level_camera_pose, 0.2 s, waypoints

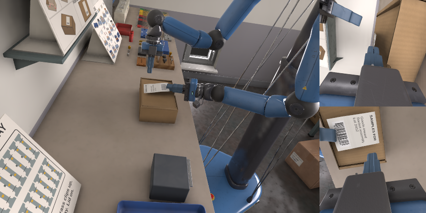R 25 483 919, 1 97 -26, -100 -1 -7, 0. L 123 524 856, -97 14 20, 13 99 -3, 0. Base. Camera 623, 9 59 80, 99 -15 0
R506621480501597474400499493000 L531631464403514520513599497000 B500500500

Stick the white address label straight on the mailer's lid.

R506622469501597474400499493000 L531631464403513520513599497000
